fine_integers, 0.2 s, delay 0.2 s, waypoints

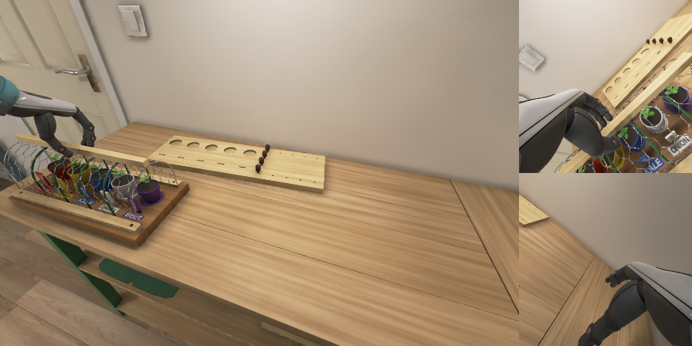R 502 -308 239, 0 0 -100, 100 0 0, 96, tips 15 -12 123, 21 106 124, 4 106 125. L 401 609 160, 3 2 -100, -99 -15 -3, 31, tips 15 -24 124, 24 -70 125, 6 -69 125. Base. Head 27 37. Camera 207 40 417, 70 37 -61, 46 -89 0
50224,-30839,23877,22192,22218,-19,9600,1504,-1204,12307,2121,10564,12425,405,10633,12533,40135,60851,15985,-23579,20318,-133,3067,1506,-2392,12419,2375,-6982,12508,646,-6937,12522,0,0,0,4789,6530

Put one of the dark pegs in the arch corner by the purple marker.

50229,-30829,23847,22208,22219,-5,9600,1500,-1198,12308,2123,10560,12426,403,10630,12534,40135,60851,16285,-23551,20471,-84,3085,1524,-2404,12419,2372,-6996,12505,678,-6963,12518,-1,24,4,4770,6546
